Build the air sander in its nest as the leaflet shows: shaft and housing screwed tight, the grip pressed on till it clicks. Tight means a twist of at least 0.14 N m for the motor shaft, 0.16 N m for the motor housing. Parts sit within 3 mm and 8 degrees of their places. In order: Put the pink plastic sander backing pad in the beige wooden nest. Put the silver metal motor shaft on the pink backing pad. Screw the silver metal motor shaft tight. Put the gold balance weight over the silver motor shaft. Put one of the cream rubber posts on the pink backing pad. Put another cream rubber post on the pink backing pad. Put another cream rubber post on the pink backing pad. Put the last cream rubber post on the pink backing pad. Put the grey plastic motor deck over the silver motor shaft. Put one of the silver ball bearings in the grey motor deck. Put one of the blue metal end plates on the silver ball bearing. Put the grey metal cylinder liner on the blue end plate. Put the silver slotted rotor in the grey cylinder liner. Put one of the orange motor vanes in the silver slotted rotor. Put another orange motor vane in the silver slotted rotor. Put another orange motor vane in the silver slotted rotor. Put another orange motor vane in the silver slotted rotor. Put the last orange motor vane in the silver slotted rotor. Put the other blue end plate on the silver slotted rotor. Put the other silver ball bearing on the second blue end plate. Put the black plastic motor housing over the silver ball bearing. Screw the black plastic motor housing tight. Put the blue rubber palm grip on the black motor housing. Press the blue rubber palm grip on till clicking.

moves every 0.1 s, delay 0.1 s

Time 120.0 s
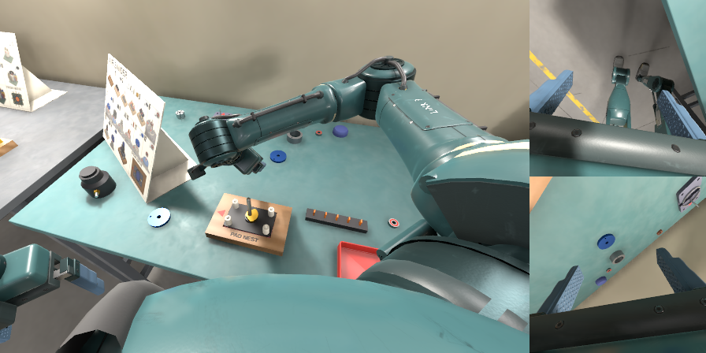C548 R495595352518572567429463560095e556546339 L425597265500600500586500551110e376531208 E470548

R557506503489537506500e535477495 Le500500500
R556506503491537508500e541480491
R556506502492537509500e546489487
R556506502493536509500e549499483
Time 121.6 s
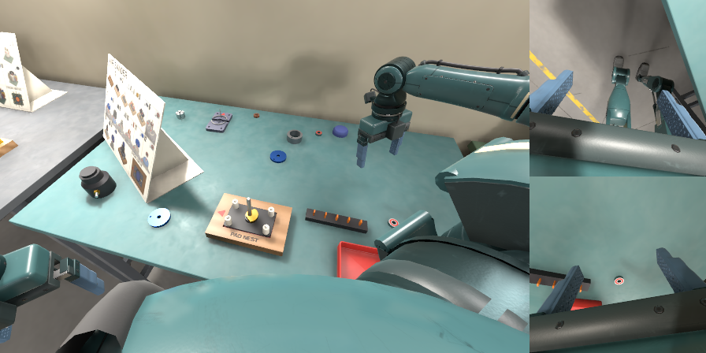C548 R579605358515598489592490538095e618541302 L425597265500600500586500551110e376531208 E470548

R555507502506535503500
R555507502506535502500
R554508502506535501500e507503481
R555509503505535500500e504503487
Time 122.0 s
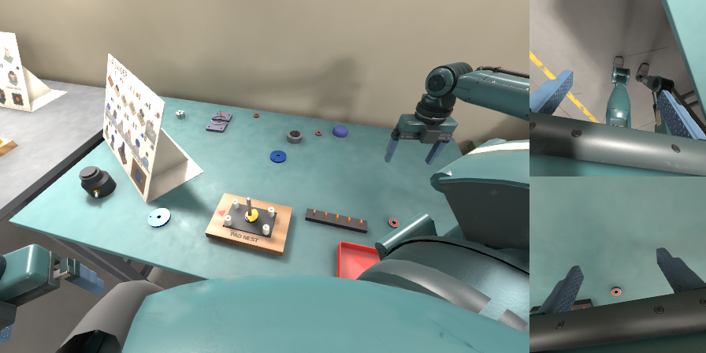C548 R605608359502600493598496481095e623540292 L425597265500600500586500551110e376531208 E470548

R554509503505535500500e503503492
R552509502504534499500e501501497
R548510502503531499500
R537509502502524499500
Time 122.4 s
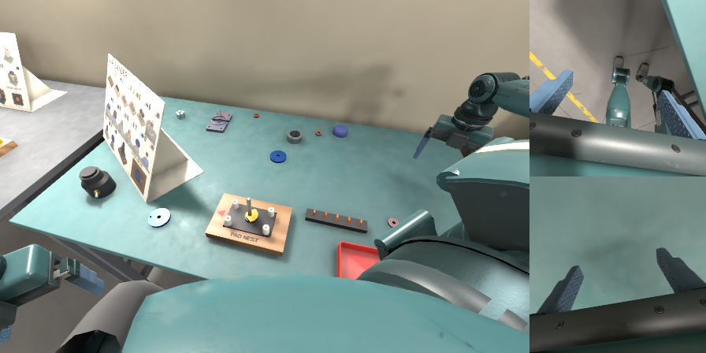C548 R627612361499600498577499436095e625542288 L425597265500600500586500551110e376531208 E470548

R525509502501516499500
R512506501500508499500
R504502500
hold
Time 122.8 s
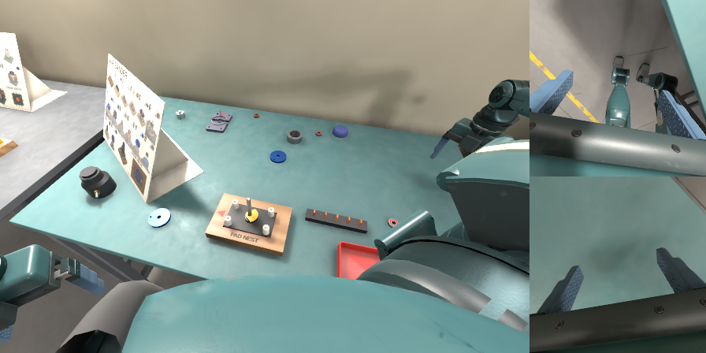C548 R639615362500600500557500418095e624542290 L425598265500600500586500551110e376531208 E470548

hold
B500501501
B502504509
B506509523
B512516540
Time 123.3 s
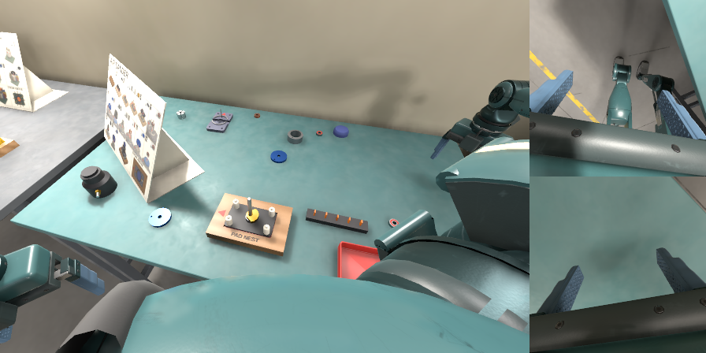C548 R639616362500600500557500418095e623542290 L425597265500600500586500551110e376531209 E470548

B516522555
B518526565
B519528570
B519528570
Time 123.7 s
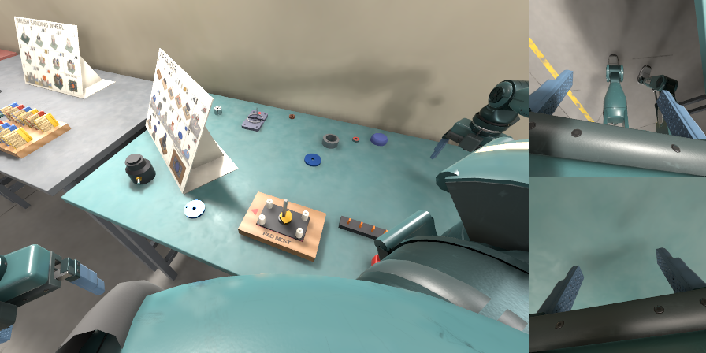C548 R639615362500600500558500418095e624542290 L425598264500600500586500551110e376531208 E470548

B518526567
B516522557
B512517544
B508511528
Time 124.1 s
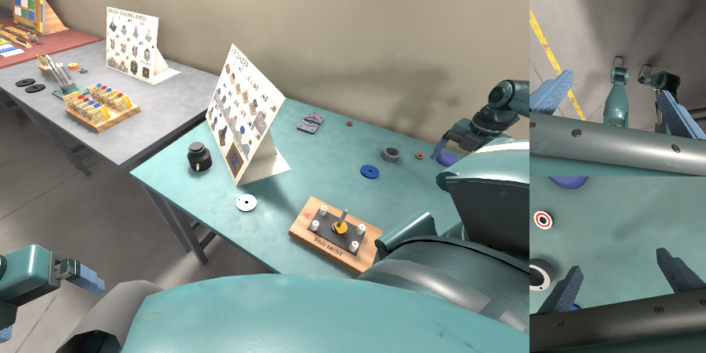C548 R639615362500600500558500418095e624542290 L425598265500600500586500551110e377531208 E470548

B504504513
B505499512
B512495524
B521492542
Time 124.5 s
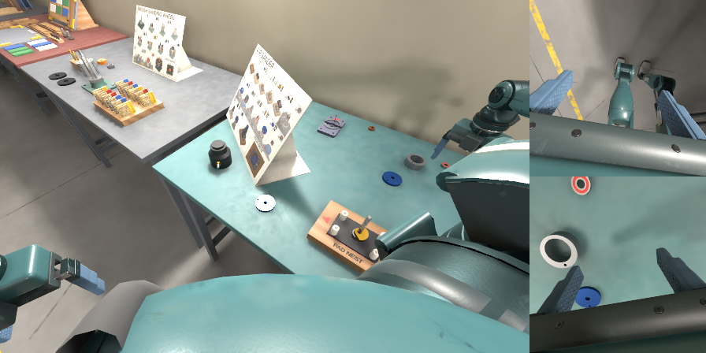C548 R639615362500600500557500418095e624542290 L425597265500600500586500551110e376531209 E470548

B529490556
B534489565
B537489571
B537489571
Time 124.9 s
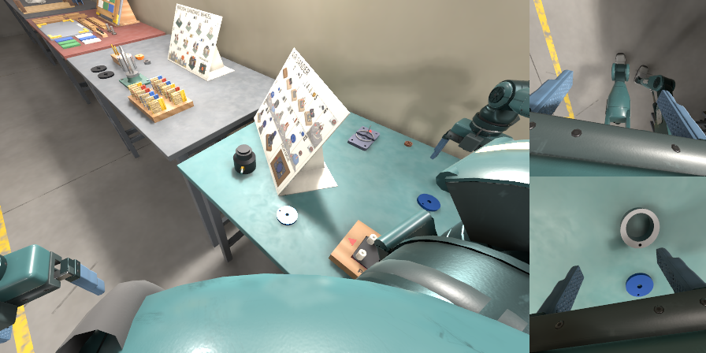C548 R639615362500600500558500418095e624542290 L425597265500600500586500551110e376531208 E470548

B535490567
B530491557
B523492544
B514495528
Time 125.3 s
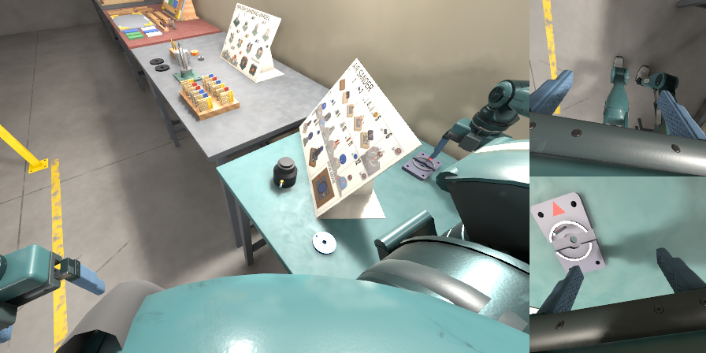C548 R639615362500600500558500418095e624542290 L425598264500600500586500551110e376531208 E470548

hold
hold
hold
hold
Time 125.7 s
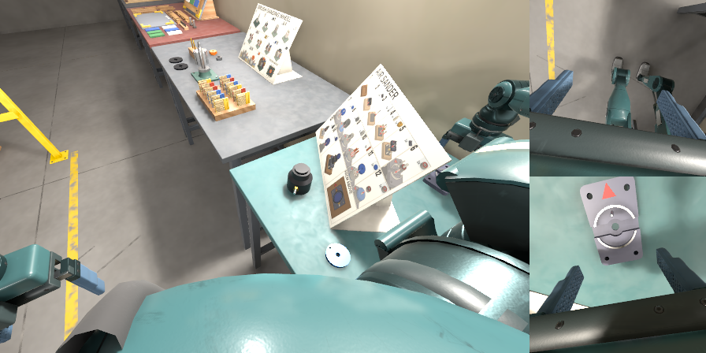C548 R639615362500600500557500418095e624542290 L425598265500600500586500551110e376531208 E470548

hold
hold
hold
R501503500500501500500
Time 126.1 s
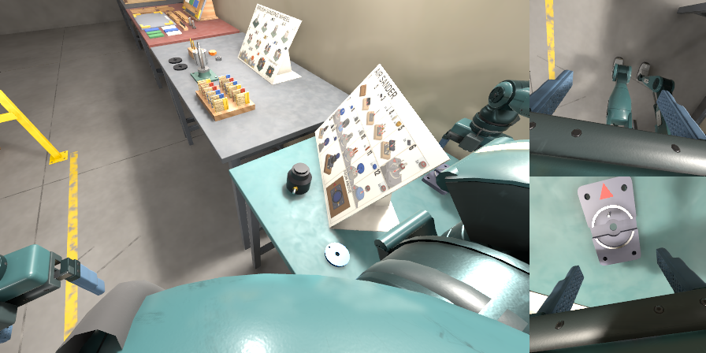C548 R639615362500600500557500418095e624542290 L425597265500600500586500551110e376531209 E470548

R501506500500502500500
R501505499
hold
hold
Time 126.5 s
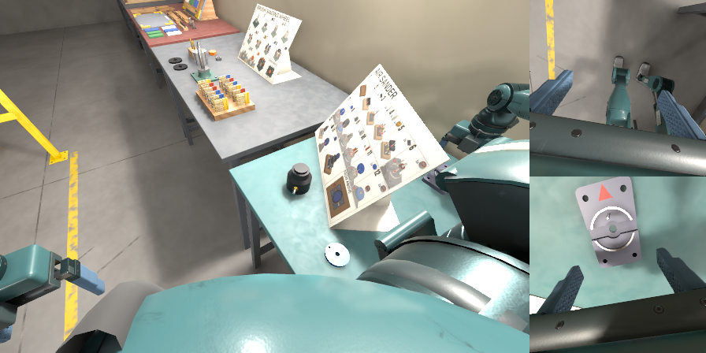C548 R640617361500600500556500417095e624542291 L425597265500600500586500551110e376531208 E470548

hold
R500510501
R500521501
R499529501500501500500
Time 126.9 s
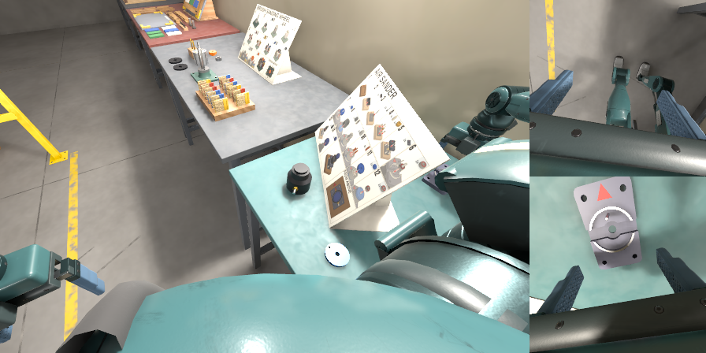C548 R640620362500600500556500417095e624542291 L425597265500600500586500551110e376531209 E470548

R499530500
R500526500
R500518500
R500509500
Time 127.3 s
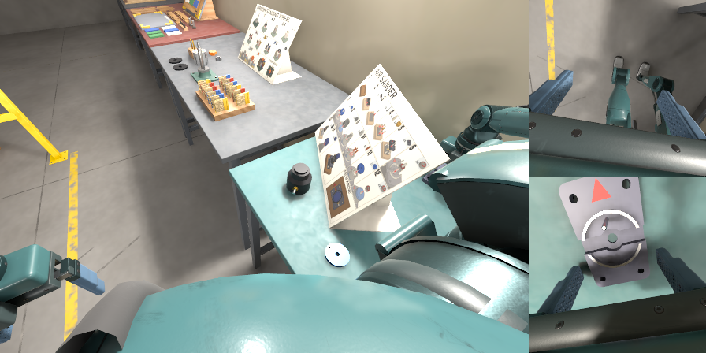C548 R639631362500600500555500417095e621542296 L425597265500600500586500551110e376531208 E470548

hold
hold
R500500500500500500460
R500500500500500500460
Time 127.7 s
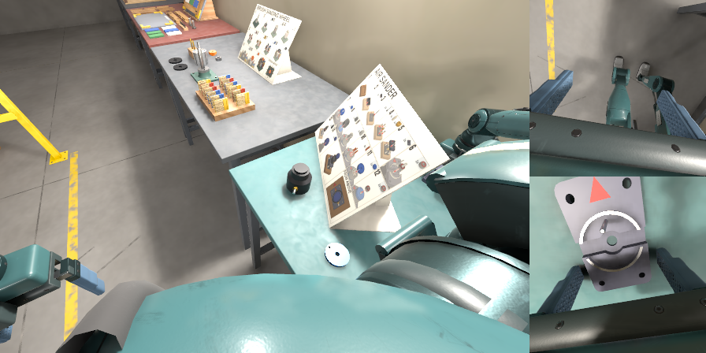C548 R640632362500600500555500417095e620542298 L425597265500600500586500551110e376531209 E470548

R500500500500500500460
R500500500500500500460
R500500500500500500460
R500500500500500500490
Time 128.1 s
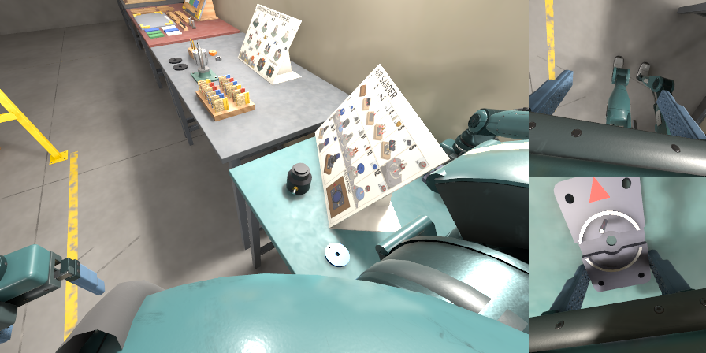C548 R640632362500600500555500417075e620542298 L425597265500600500586500551110e376531208 E470548

R500500500500500500490
R500500500500500500490
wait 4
R500492501
R500483501
R500473500
R500466500
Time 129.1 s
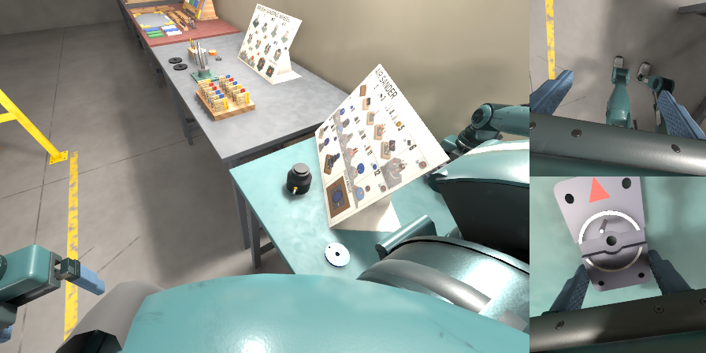C548 R639628362500600500555500417075e621542296 L425597265500600500586500551110e376531208 E470548

R500467500
R500474500
R500485500
hold
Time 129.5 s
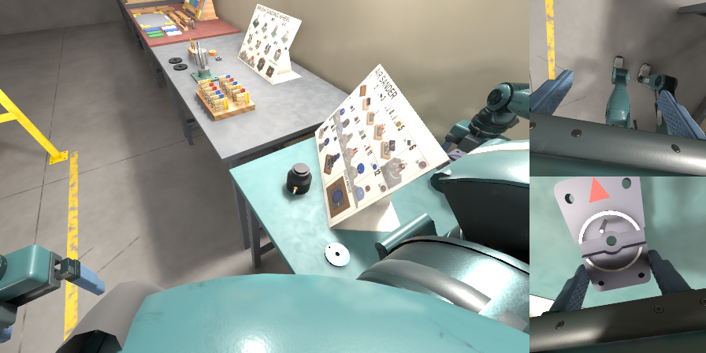C548 R639616362500600500555500417075e624541291 L425597265500600500586500551110e376531208 E470548

hold
hold
B496501498
B485502493
B470503485
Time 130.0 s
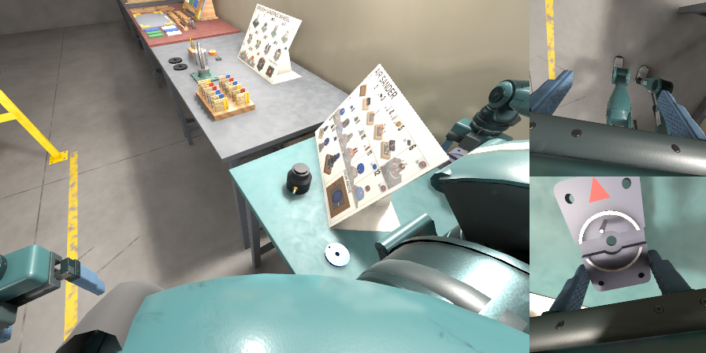C548 R639615362500600499555500417075e624541290 L425598264500600500586500551110e376531208 E470548

R502499498501500500500 B455505478
B446506473
B441507471
B443507472
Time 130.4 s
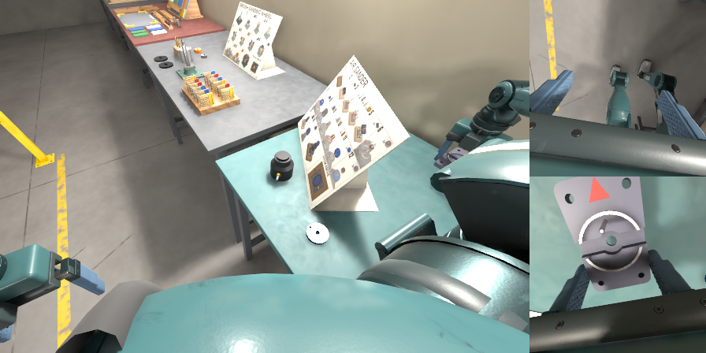C548 R640616362500600500555500417075e624541290 L425597264500600500586500551110e376531208 E470548

B449506475
B461504480
B476502487
B489501494
